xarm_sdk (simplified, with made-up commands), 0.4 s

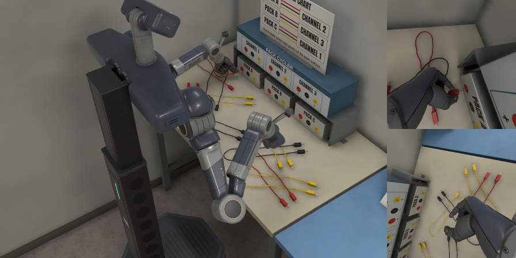R 419 -212 1033, 52 74 -43, 19 -60 -78, 13, tips 15 27 124, 15 66 125, 6 44 75, -10 40 66, -22 39 60. L 619 333 898, 58 -45 -68, -1 -84 54, 3, tips 16 -34 124, 16 -59 126, 7 -45 63, -10 -43 56, -22 -41 51. Base. Camera -449 -1173 2266, 34 64 -69, 85 -53 -6
right.set_servo_cartesian([419.4, -212.1, 1033.2, -119.1, -26.8, -21.2])
right.set_gripper_position(117)
right.move_thumb(14.7, 26.6, 124.3)
right.move_index(15.1, 66.2, 125.5)
right.move_middle(6.2, 43.6, 74.5)
right.move_ring(-10.0, 40.1, 65.9)
right.move_little(-21.6, 39.2, 59.6)
left.set_servo_cartesian([619.5, 332.5, 898.4, 141.3, -29.6, 20.8])
left.set_gripper_position(25)
left.move_thumb(16.5, -34.1, 124.1)
left.move_index(15.7, -58.7, 125.6)
left.move_middle(6.5, -45.0, 62.8)
left.move_ring(-10.3, -43.1, 56.0)
left.move_little(-22.0, -41.5, 50.6)
base.move(0.0, 0.0, 0.0)

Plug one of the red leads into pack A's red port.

right.set_servo_cartesian([419.4, -212.2, 1033.1, -119.1, -26.8, -21.2])
right.set_gripper_position(119)
right.move_thumb(14.8, 26.5, 124.4)
right.move_index(14.5, 67.0, 125.2)
right.move_middle(6.1, 43.6, 74.8)
right.move_ring(-10.0, 40.1, 66.0)
right.move_little(-21.3, 39.3, 59.6)
left.set_servo_cartesian([621.2, 332.5, 897.8, 141.6, -28.9, 20.9])
left.set_gripper_position(0)
left.move_thumb(17.7, -41.3, 122.1)
left.move_index(16.6, -50.1, 122.5)
left.move_middle(6.5, -45.1, 62.9)
left.move_ring(-10.4, -43.1, 55.1)
left.move_little(-21.5, -41.3, 50.7)
base.move(-0.1, 0.1, 0.0)
